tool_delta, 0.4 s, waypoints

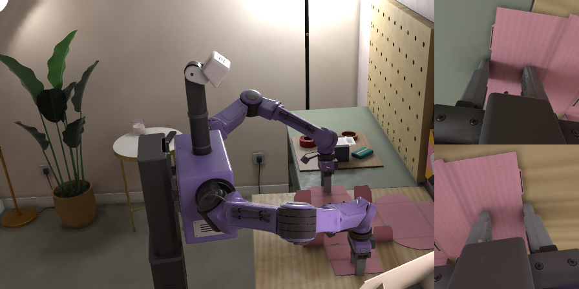R 355 1049 1275, 0 100 6, 0 6 -100, 45. L 354 1049 1779, 0 100 -7, 0 -7 -100, 45. Base. Camera 1063, -4 42 91, 100 8 0

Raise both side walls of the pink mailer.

R500486469502500500499 L500515469499500500499 B500500500
